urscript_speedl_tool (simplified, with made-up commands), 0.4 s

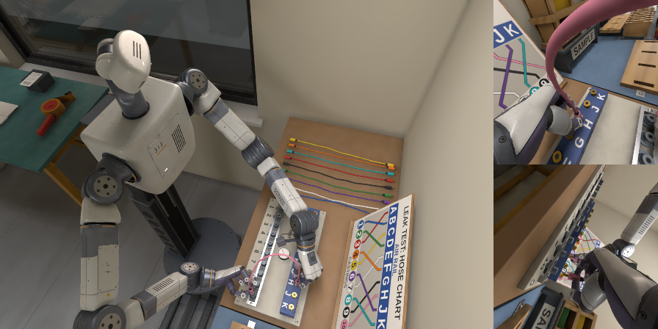R -71 1137 291, 74 26 -62, 64 0 77, 1, tips 16 35 106, 18 58 108, 6 45 63, -10 42 56, -22 41 51. L 82 1141 323, -34 92 -20, -51 0 86, 1, tips 16 -36 124, 16 -58 126, 7 -45 63, -10 -43 56, -22 -42 51. Base. Camera 1203, -7 81 58, 100 8 0

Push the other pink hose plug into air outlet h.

right: speedl(in_tool([0.007, 0.004, 0.008, 0.03, 0.01, 0.00]), a=5)
right: rq_move(255)
right: set_thumb([0.000, 0.000, 0.000])
right: set_index([0.000, 0.000, 0.000])
right: set_middle([0.000, 0.000, 0.000])
right: set_ring([0.000, 0.000, 0.000])
right: set_little([0.000, 0.000, 0.000])
left: speedl(in_tool([0.000, 0.000, 0.000, 0.00, 0.00, 0.00]), a=5)
left: rq_move(255)
left: set_thumb([0.000, 0.000, 0.000])
left: set_index([0.000, 0.000, 0.000])
left: set_middle([0.000, 0.000, 0.000])
left: set_ring([0.000, 0.000, 0.000])
left: set_little([0.000, 0.000, 0.000])
set_base([0.000, 0.000, 0.000])
